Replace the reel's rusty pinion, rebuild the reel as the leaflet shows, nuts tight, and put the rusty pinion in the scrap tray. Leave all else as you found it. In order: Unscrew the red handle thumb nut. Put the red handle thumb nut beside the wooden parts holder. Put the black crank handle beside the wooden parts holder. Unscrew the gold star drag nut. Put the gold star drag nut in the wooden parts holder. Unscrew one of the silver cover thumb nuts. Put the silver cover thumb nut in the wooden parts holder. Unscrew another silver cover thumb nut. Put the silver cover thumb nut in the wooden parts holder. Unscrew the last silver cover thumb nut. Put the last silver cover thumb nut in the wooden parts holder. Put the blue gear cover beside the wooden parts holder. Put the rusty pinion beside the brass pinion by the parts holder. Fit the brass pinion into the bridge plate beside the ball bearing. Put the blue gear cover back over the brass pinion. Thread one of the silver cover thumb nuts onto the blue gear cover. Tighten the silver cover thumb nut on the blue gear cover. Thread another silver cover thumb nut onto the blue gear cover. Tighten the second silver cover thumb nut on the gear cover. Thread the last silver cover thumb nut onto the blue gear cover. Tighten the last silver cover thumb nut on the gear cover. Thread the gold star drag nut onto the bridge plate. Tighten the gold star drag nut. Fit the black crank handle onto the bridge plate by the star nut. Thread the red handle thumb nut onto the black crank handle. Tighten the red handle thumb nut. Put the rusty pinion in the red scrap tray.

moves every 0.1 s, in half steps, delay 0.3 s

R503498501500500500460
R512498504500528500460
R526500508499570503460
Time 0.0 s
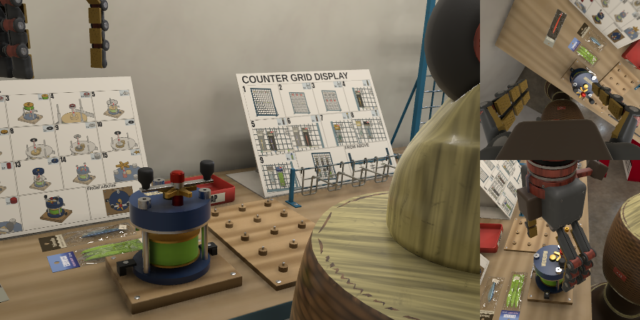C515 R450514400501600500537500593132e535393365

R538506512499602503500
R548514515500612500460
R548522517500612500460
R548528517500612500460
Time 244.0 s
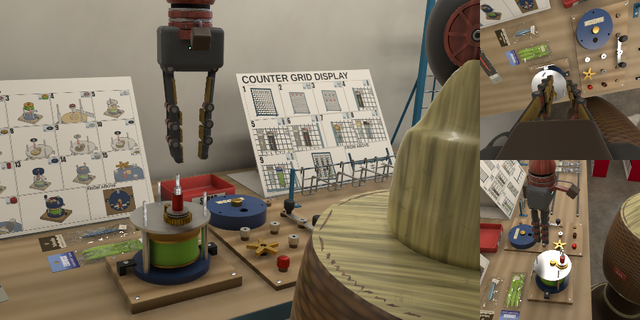C515 R487545434500600499595501532029e537399380

R543554587504492499500
R543556585504490499500
R541556581504490499500
R537554574502490499500
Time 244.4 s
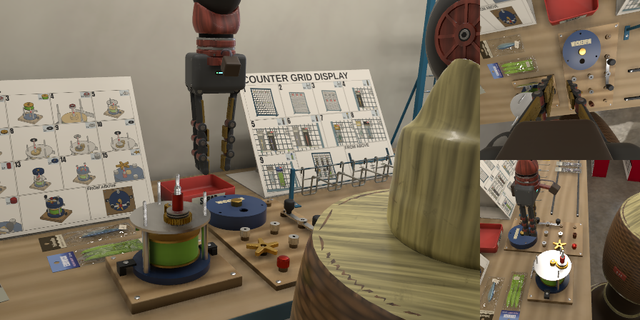C515 R496556453500600499592501538029e534405395

R528548556503490501500
R519540536504492501500
R510528516
R503516503
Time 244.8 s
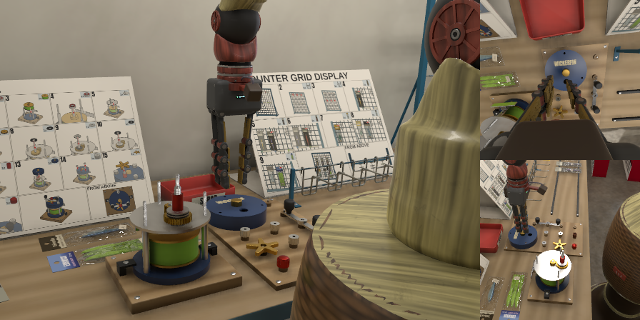C515 R503568469500600498589501545029e532415410

hold
hold
R501498497
R501498497500500500500
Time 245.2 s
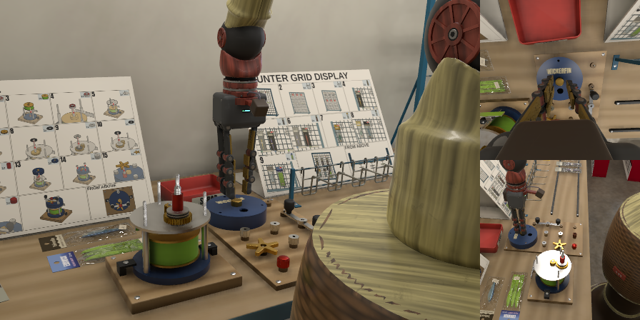C515 R505574472500600500588500547029e532419416

hold
hold
hold
hold
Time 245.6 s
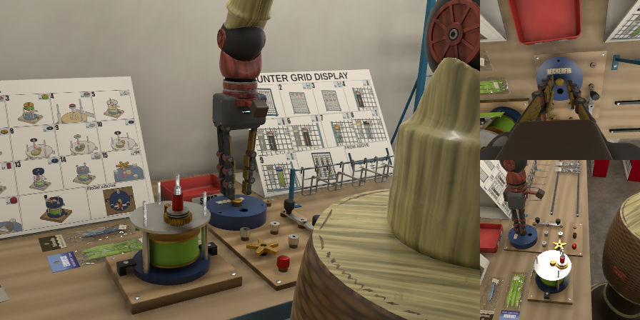C515 R505574472500600500588500547029e532420416

hold
hold
R501496496
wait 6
R502508499
R502518499
R501522497
R501516497
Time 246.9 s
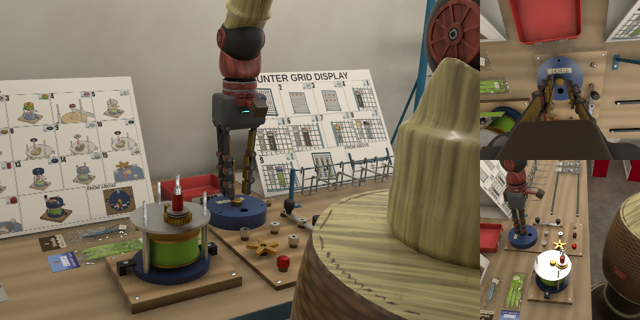C515 R505574472500600500588500547029e532419416

R501508497
hold
hold
R501496497500498500482
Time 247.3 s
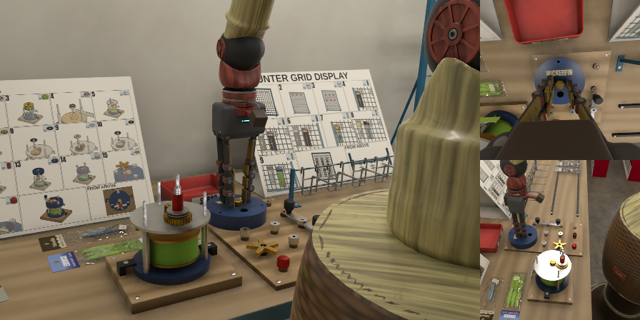C515 R505578472500600500588500547029e531422418

hold
hold
hold
hold
hold
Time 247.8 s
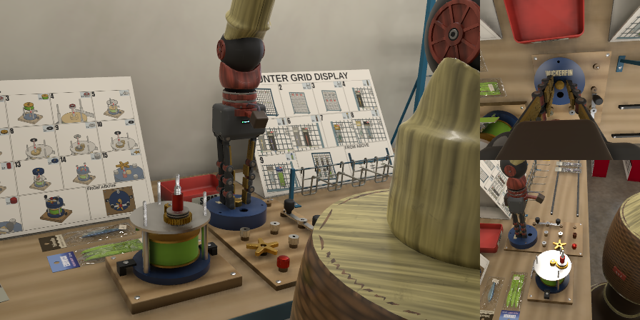C515 R505579472500600500588500548029e531423419

hold
hold
hold
hold
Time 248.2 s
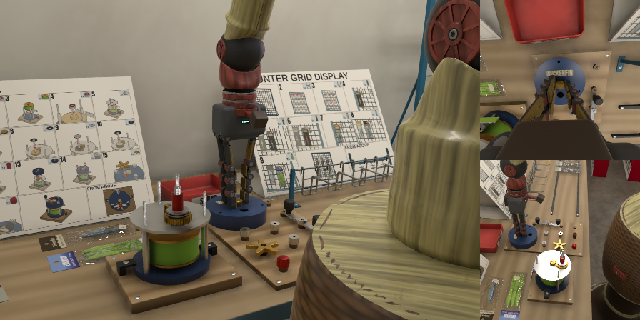C515 R505579472500600500588500548020e531423419

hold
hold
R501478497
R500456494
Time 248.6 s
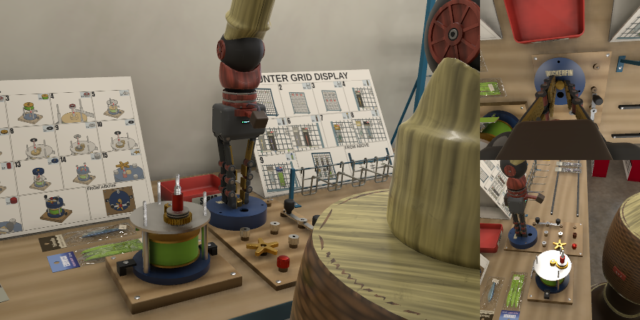C515 R505579472500600500588500548019e531423419

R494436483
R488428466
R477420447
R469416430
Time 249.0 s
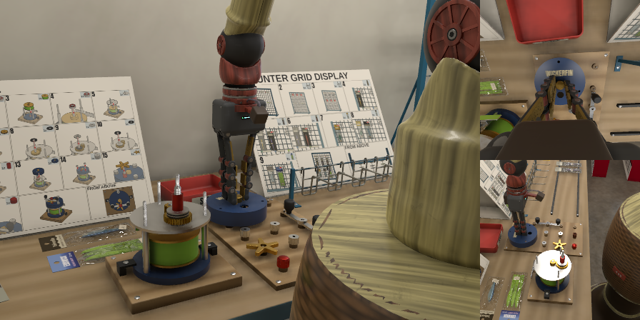C515 R505575472500600500588500548019e532420417

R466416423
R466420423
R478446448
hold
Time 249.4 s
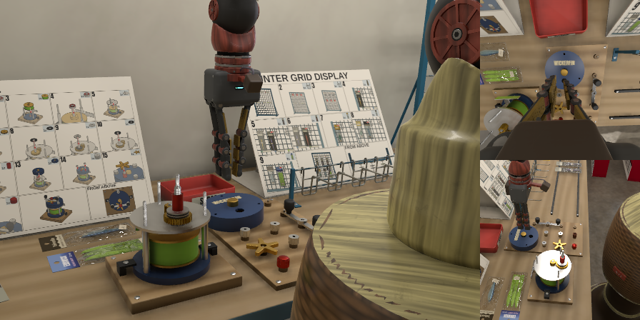C515 R501560463500600501588500548012e534410403

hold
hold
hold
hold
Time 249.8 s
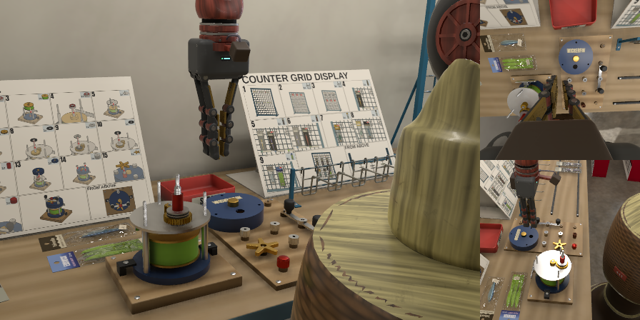C515 R496549452500600501588499548011e536403392

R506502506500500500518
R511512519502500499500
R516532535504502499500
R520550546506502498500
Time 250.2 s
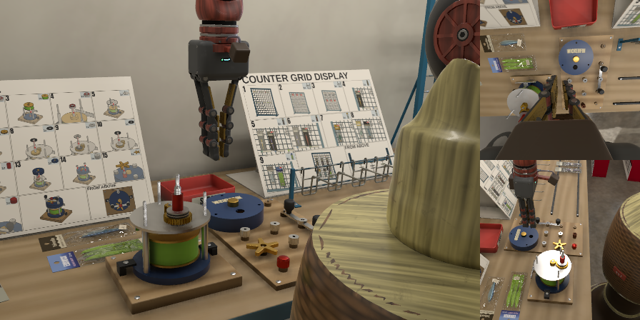C515 R496550453500600500588500548011e536403393

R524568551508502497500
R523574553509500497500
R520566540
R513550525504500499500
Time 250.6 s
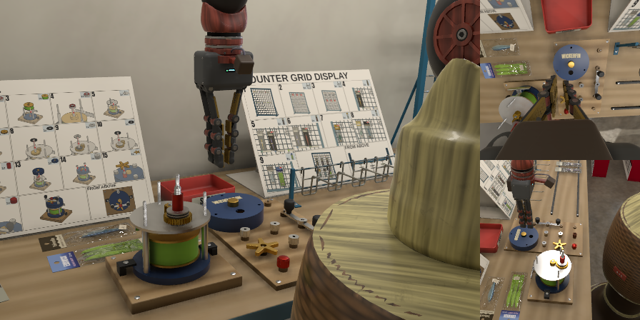C515 R499556459501600502588498547016e534407399

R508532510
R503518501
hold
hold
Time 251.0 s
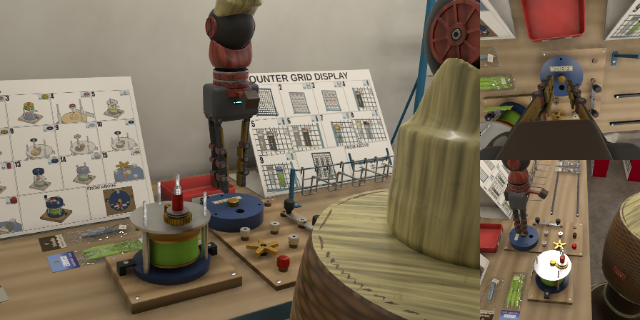C515 R502570468503600505588495547029e531416410

R501496497
hold
hold
R504510499502502499500
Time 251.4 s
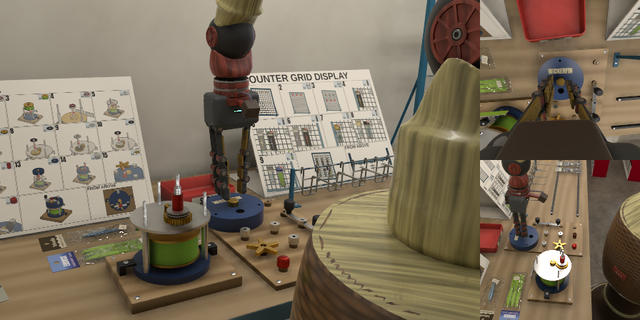C515 R502572469503600505588495547029e530417412

R506522500502504499500
R506526498
R502518499
R501508497
R501500497
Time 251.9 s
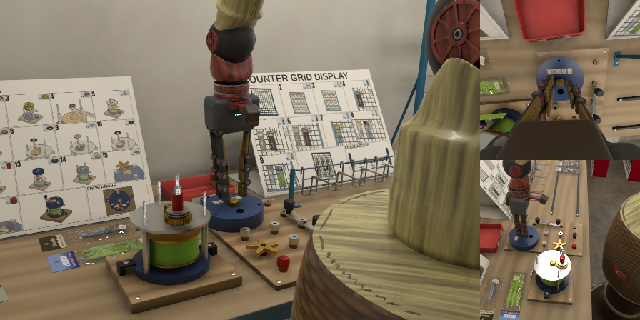C515 R503575469503600506589494546029e529419413

hold
R501496497501500502482
hold
hold
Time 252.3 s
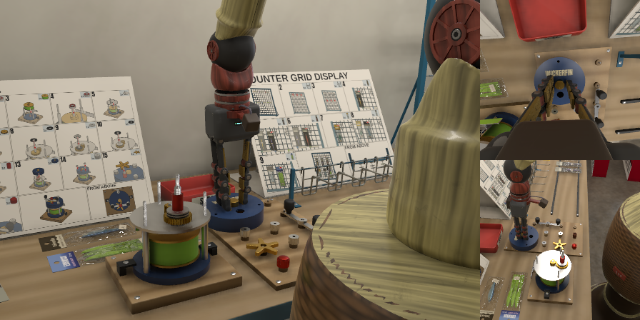C515 R503578469503600506589494545029e529421414

hold
hold
hold
hold
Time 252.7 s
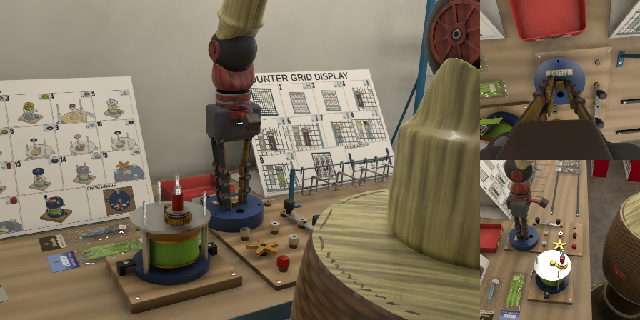C515 R503578469502600506589495545023e529421414

hold
hold
hold
R501480497
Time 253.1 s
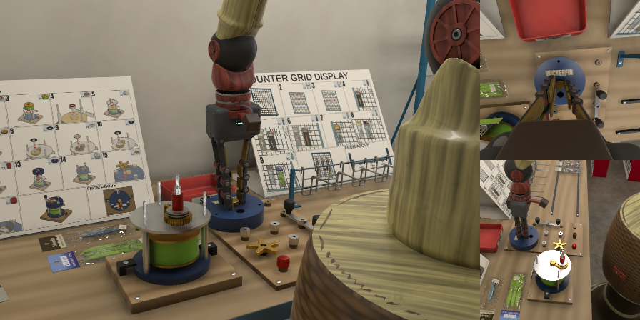C515 R503578469503600506589495545020e529421414

R501460496
R493436481494500502500
R487426462491500503500
R477418447491500503500
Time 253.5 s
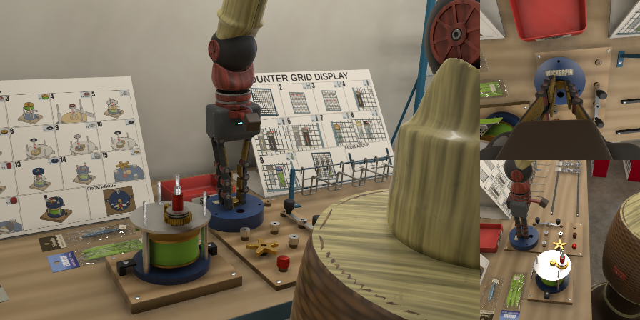C515 R503577469503600506589495545019e529420414

R471412436492500503500
R468412428
R470412426498498501500
R468418422498498501500
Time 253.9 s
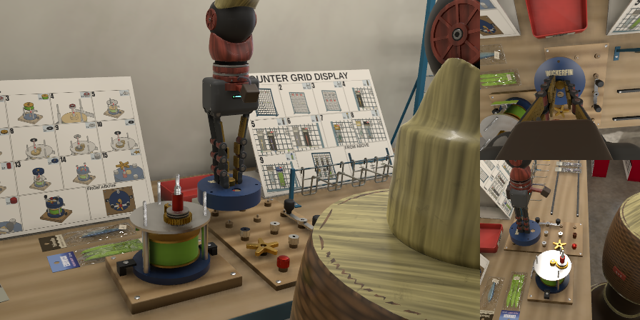C515 R501564463501600502589498545019e532412405

R465422419
R462430416
R460440410
R460452404498498501500
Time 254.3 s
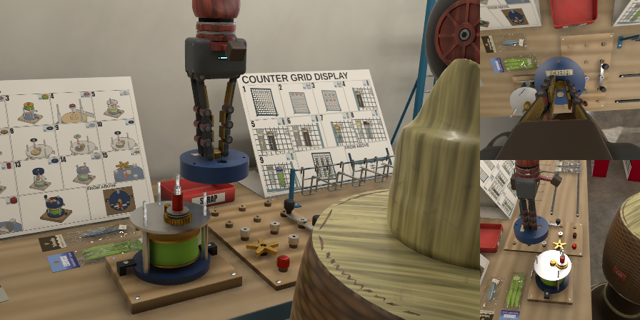C515 R494547449500600501589499546019e537402389

R460464404
R467486418
R474508439
R486538467
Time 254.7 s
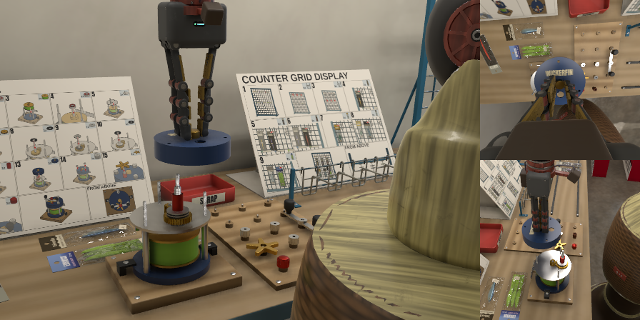C515 R486535431500600502589499547019e541396374

R494558489
R502566499
R504556501
R504536499
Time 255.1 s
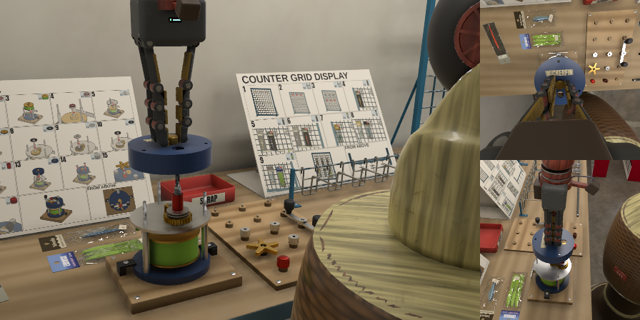C515 R480536418500600501588499547019e541395370

R504520499
R502506499
hold
hold
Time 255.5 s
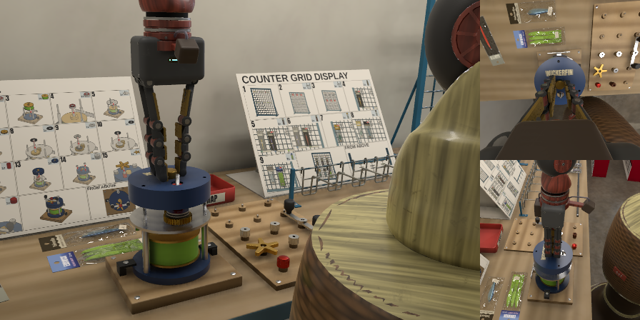C515 R480548418500600500588500547019e534399375

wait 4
R503496501
hold
hold
R502498499
hold
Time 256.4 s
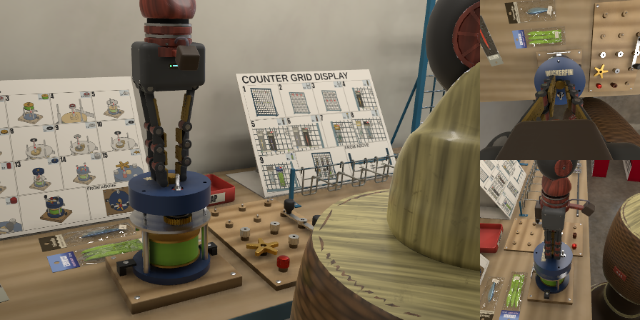C515 R480549418500600501588500547019e534400376

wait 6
R502500499
R502506499
R502508499
R502506499
hold
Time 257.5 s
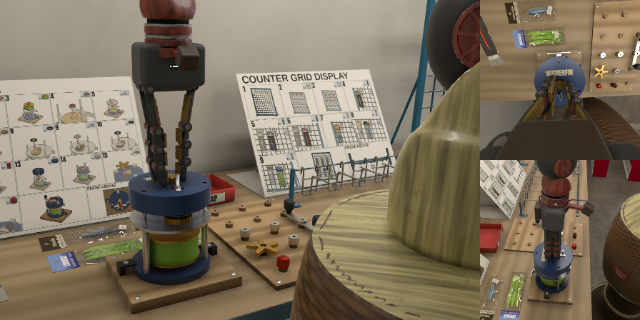C515 R480550418500600501588500547019e534400376

R504498499
hold
hold
R502506499
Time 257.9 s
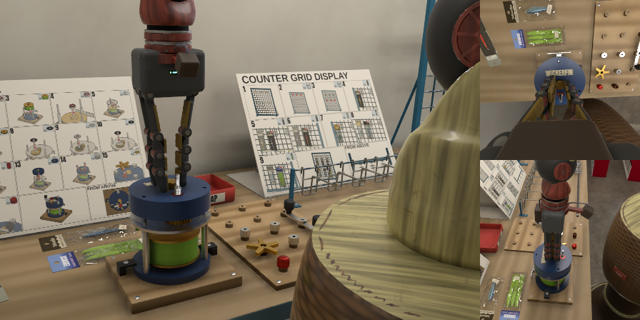C515 R480551418500600501588500547019e532401377

R500516500
R502520499
R502514499
hold
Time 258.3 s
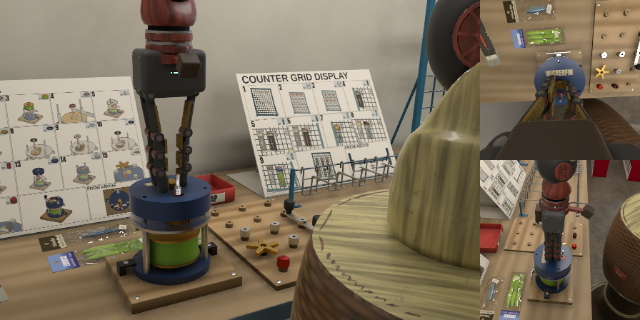C515 R481552418500600501588500547019e532401377

hold
R502498499500500500510
hold
hold
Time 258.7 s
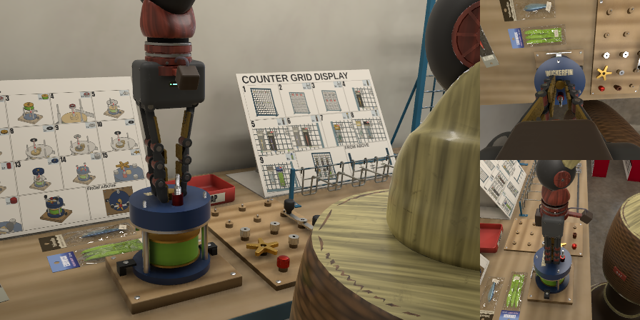C515 R480555418500600501588500547019e530402379

hold
hold
hold
hold
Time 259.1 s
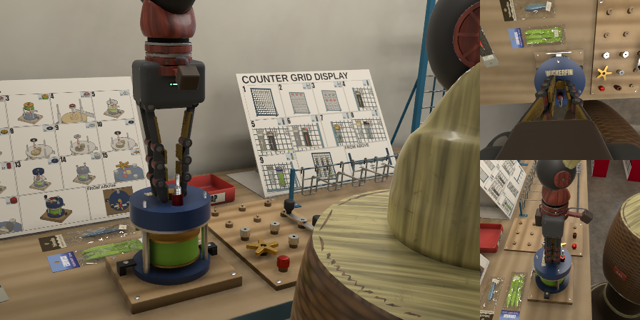C515 R480555418500600501588500547020e530402379

hold
R504480499
R504460499
R502438499
R504428501500500500493
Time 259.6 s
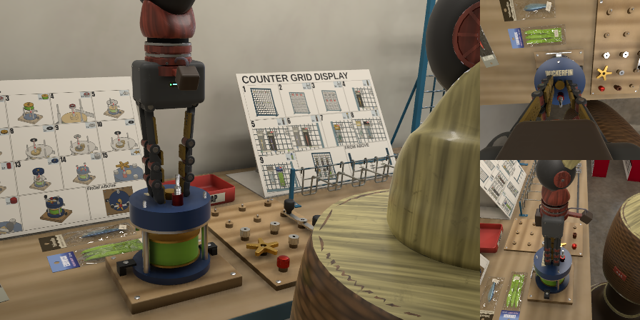C515 R480555418500600501588500547030e530402379

R509438507
R519456517
R537488532
R555510548
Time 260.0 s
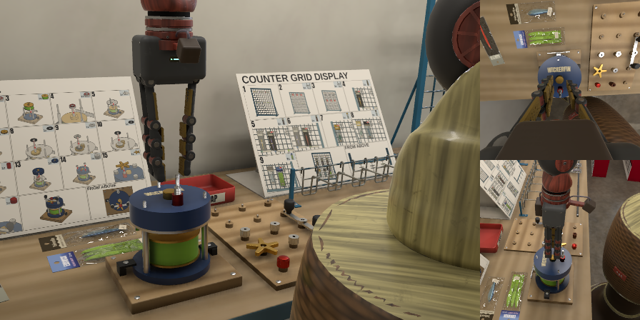C515 R481545418500600501588500547029e536398374

R571530558
R576540565500498500500
R575550563
R574556561
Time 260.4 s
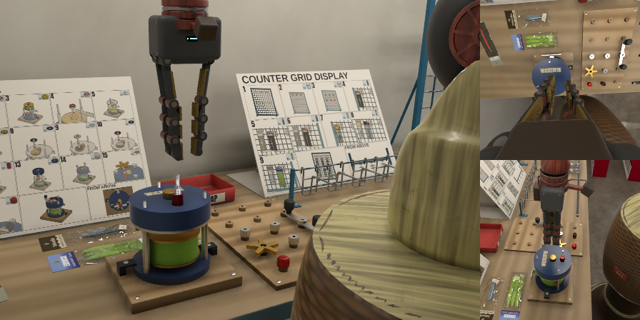C515 R487541424500600500588500547022e541397374

R572560560
R571562558
R570564556
R568564555
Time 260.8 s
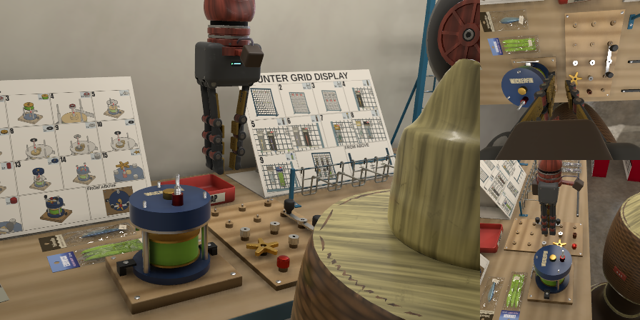C515 R502551437499600499588501548022e541400384

R562564550
R553560543
R534554524
R514546510
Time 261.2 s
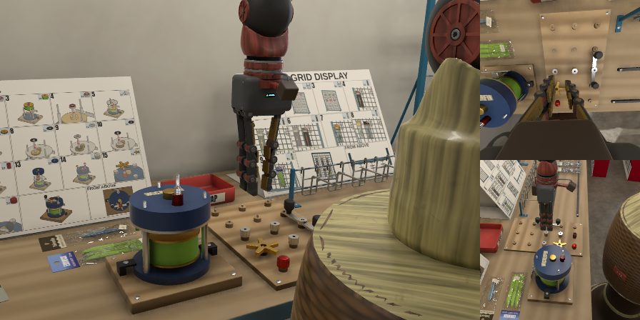C515 R515564449499600499588501548022e541407398

R504534499
R501518497
R502506499
R501500497502500499500
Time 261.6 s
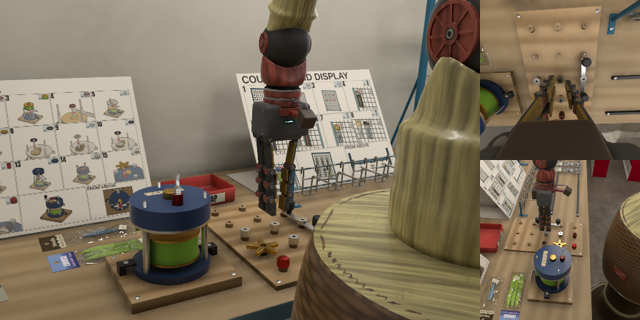C515 R523576455499600499588501548022e541415409

hold
hold
hold
hold
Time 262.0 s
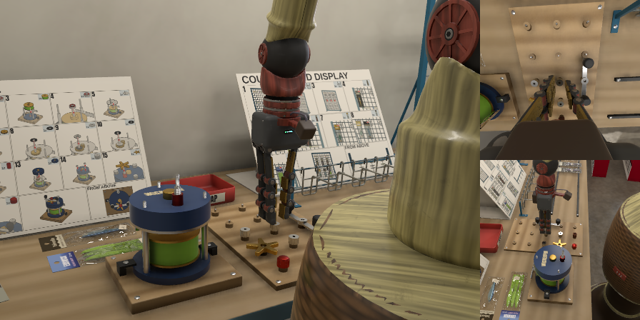C515 R523579455500600500588500548022e540416411

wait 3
R501508496
R501518496
R501522496
R501516497
R501508497
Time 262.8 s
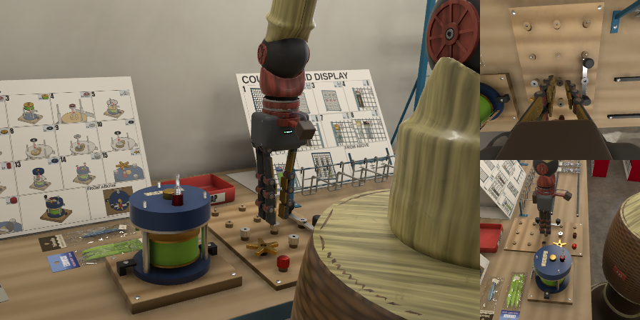C515 R523580455500600500588500548023e540417411

hold
hold
R501496497500500500486
hold
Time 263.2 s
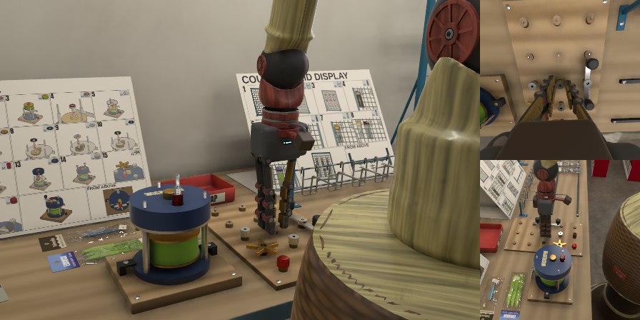C515 R523584455500600500588500548022e539419413

hold
hold
hold
hold
hold
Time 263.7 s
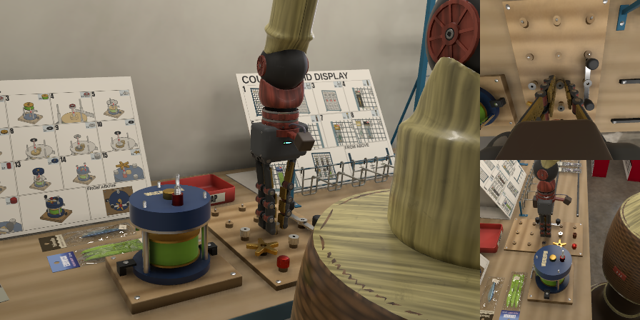C515 R523584455500600500588500548017e539419414

hold
hold
hold
R501480497
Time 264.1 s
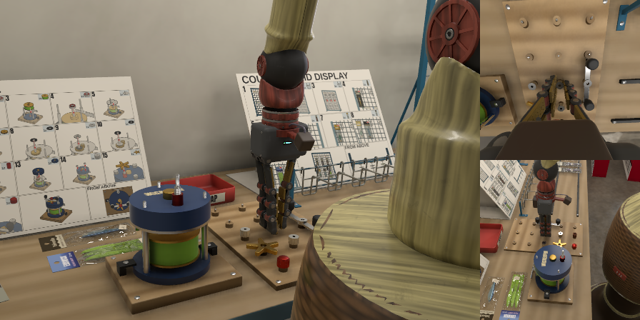C515 R523584455500600500588500548015e539419414

R501460497500498500500
R501440496500486500500
R496434489500470500500
R484436478500438500500
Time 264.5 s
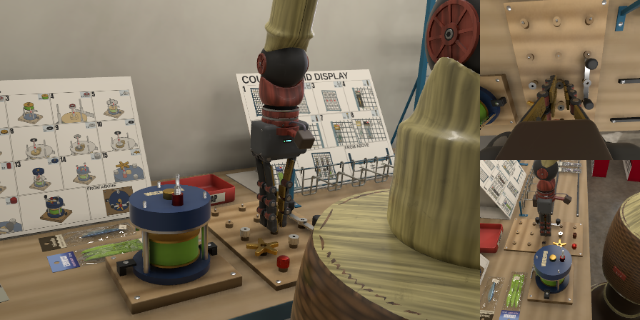C515 R523582455500600500588500548015e539419413

R474444467500410500500
R466452459499394498500
R465454455499392498500
R464454453500392500500
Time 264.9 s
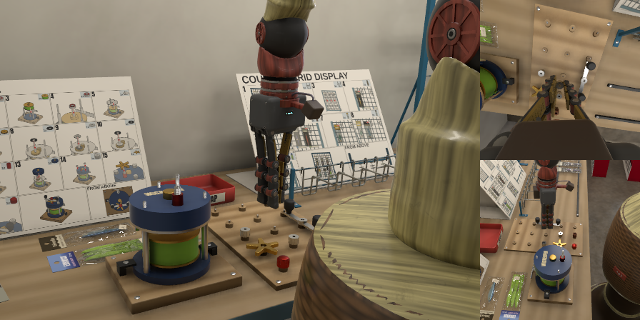C515 R521570452500600501569500572015e541411404

R464456453498392501500
R464456451498390501500
R463456454498390501500
R464456453500392500500
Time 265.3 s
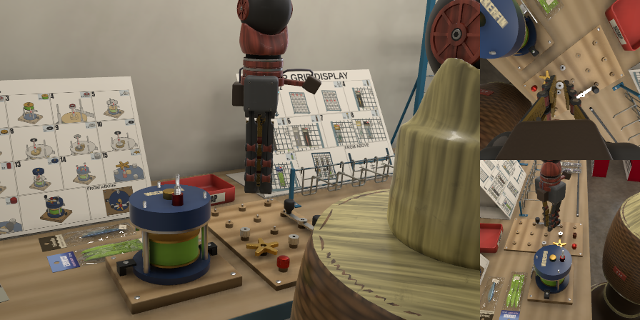C515 R513561444500600501500499600015e541405393

R464458451500392500500
R464458451498392501500
R462458452498390501500
R461462450498390501500
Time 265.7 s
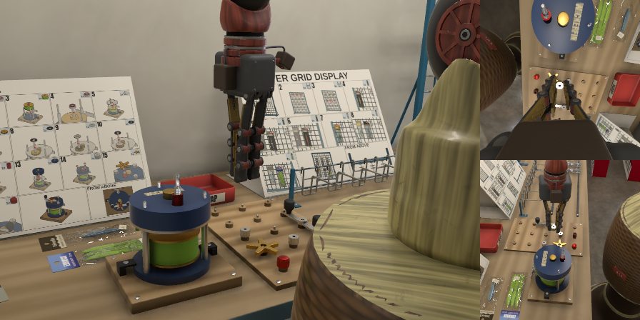C515 R506552434500600501430500572015e542400383

R461466450498390501500
R466480457498392501500
R474494467498398501500
R487506481498432501500
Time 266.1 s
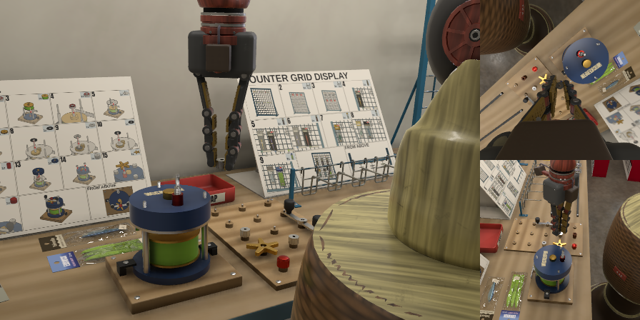C515 R499545426500600501401500512015e544397374

R495508493501470502500
R502506499
hold
hold
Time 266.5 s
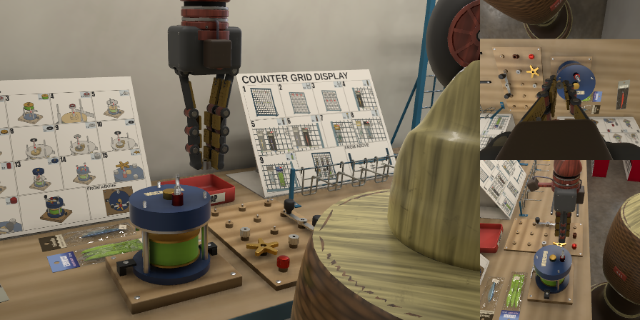C515 R493544419501600500416501446015e544396371

hold
hold
hold
hold
R503498501
